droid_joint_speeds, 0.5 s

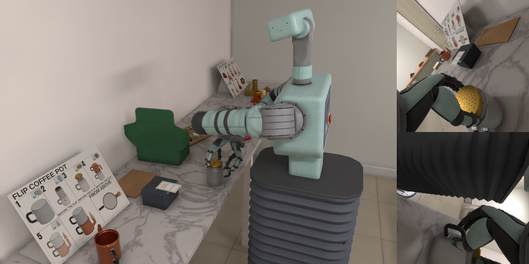R joints 36 60 -68 117 110 -37 -110, 316 -86 60, 46 52 -72, -75 66 0, 21, tips 13 23 104, 17 56 105, 3 56 105. L joints 85 3 -91 82 126 -140 -137, 367 -41 102, 0 0 -100, -32 -95 0, 60, tips 13 -4 105, 19 -76 105, 3 -76 105. Torso joints 293. Base. Camera -120 1182 832, 38 -83 -40, -91 -40 -3

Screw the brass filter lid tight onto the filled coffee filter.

[0.00, 0.00, 0.00, 0.00, 0.00, 0.00, 0.00, 0.74, 0.000, 0.000, 0.000, 0.000, 0.000, 0.000, 0.000, 0.000, 0.000, -0.21, 0.13, 0.11, 0.37, -0.52, -0.15, -0.55, 0.45, 0.002, -0.001, 0.000, 0.000, 0.000, 0.000, -0.002, -0.002, 0.001, 0.000, 0.000, 0.000, 0.000]
